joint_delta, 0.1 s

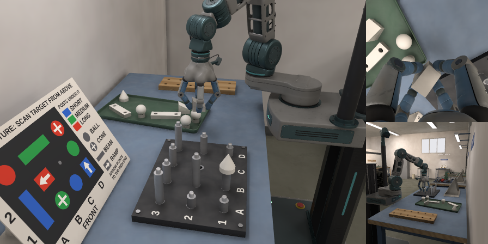R joints 17 -68 6 116 1 58 -51, 425 203 113, 1 -1 -100, -20 98 -1, 28, tips 0 -23 157, 29 0 157, 0 24 157, -28 0 157. Torso joints 577. Base. Camera 296 1174 571, 16 -87 -47, -98 -18 0

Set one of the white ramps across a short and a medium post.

R469439515471494516646485t500512495i481500492m500483492r519500492 B500500500
